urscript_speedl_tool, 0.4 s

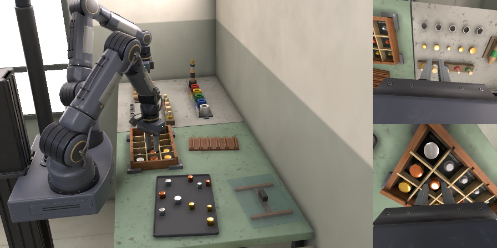R -158 790 1458, 0 100 0, -80 0 61, 29. L -210 655 1820, 0 100 0, -13 0 99, 14. Base. Camera 840, -1 43 90, 100 3 0

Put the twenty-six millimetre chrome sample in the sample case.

speedl(in_tool([0.025, -0.038, -0.105, 0.00, 0.00, 0.00]), a=5) # right
rq_move(188) # right
speedl(in_tool([0.000, 0.000, 0.000, 0.00, 0.00, 0.00]), a=5) # left
rq_move(222) # left
set_base([0.000, 0.000, 0.000])
